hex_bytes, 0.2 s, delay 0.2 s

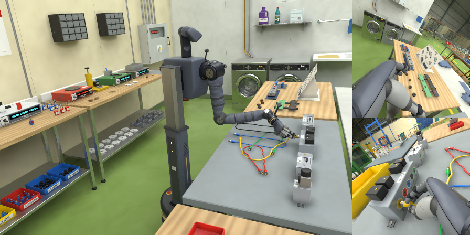R 667 721 1588, 77 51 -38, -44 0 -90, 2, tips 8 41 123, 23 53 125, 6 63 127, -9 41 62, -21 40 57. L 358 392 2276, 84 44 -31, -36 2 -93, 96, tips 15 12 123, 21 -106 124, 4 -106 125, -13 -107 122, -28 -104 102. Base. Camera 778, -3 33 94, 100 8 0

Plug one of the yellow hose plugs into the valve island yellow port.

7FF801805800800800FFF7F38017FE800800800800800800800800800800800800802801804800800800000800800800800800800800800800800800800800800800800800800
